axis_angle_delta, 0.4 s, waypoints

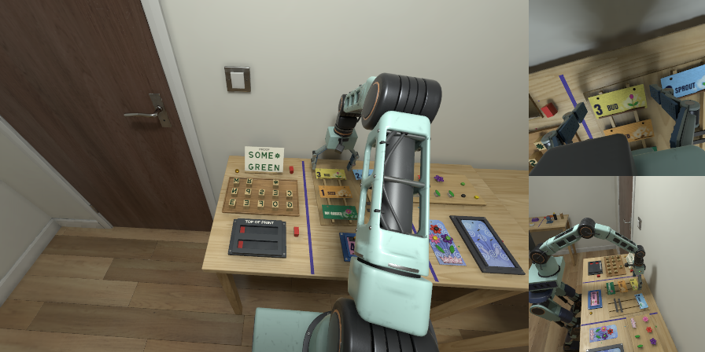R 648 -88 36, -1 0 -100, 2 -100 0, 130. Base. Camera -1 141 682, 67 5 -74, 7 -100 0

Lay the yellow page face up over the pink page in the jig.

position: 0.0 0.0 -1.4; rotation: 0.30 -0.24 -0.93 0.5
base: 0.0 0.0 0.0
